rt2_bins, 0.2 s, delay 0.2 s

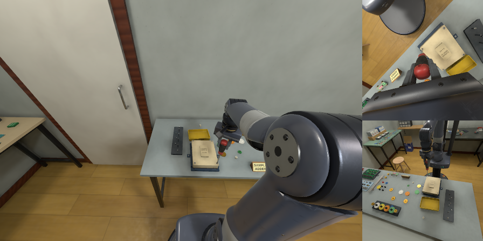R 411 -49 1024, 1 -1 -100, 47 88 0, 31. Base. Camera 25 155 1505, 77 1 -64, 2 -100 0

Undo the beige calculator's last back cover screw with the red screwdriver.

0 128 128 128 128 128 128 204 128 128 128
